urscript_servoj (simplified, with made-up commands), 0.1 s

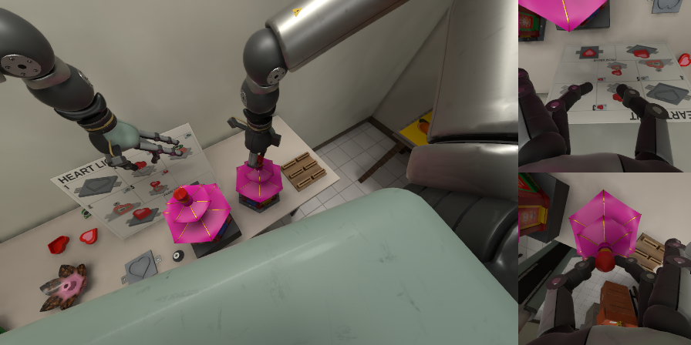R joints 129 27 -127 129 -56 17 -129, 409 -130 1034, 0 1 -100, 70 -71 -1, 22, tips 0 -20 144, 23 89 140, 0 20 146, -23 89 140. L joints 125 37 -120 115 -72 22 80, 485 194 1075, -1 0 -100, -11 99 0, 35, tips 0 27 145, 23 -103 129, 0 -26 147, -23 -102 129. Torso joints 780. Base. Head -20 60. Camera 118 -23 1489, 47 -17 -87, -34 -94 0
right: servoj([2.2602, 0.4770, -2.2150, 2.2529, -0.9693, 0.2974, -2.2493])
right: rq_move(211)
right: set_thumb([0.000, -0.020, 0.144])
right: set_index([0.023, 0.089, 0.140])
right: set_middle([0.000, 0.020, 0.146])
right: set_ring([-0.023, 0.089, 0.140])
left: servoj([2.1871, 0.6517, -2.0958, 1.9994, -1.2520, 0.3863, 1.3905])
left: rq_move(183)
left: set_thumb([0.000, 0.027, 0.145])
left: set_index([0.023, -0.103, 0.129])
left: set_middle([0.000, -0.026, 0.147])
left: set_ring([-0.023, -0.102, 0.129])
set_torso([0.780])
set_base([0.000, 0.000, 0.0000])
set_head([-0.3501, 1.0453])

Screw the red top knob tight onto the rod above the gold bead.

right: servoj([2.2369, 0.4891, -2.1883, 2.2518, -0.9972, 0.2870, -1.7993])
right: rq_move(241)
right: set_thumb([0.000, 0.009, 0.130])
right: set_index([0.023, 0.084, 0.143])
right: set_middle([0.000, -0.023, 0.121])
right: set_ring([-0.023, 0.086, 0.142])
left: servoj([2.1848, 0.6521, -2.0969, 2.0005, -1.2504, 0.3835, 1.3912])
left: rq_move(184)
left: set_ring([-0.023, -0.103, 0.129])
set_torso([0.781])
set_base([0.000, 0.000, 0.0003])
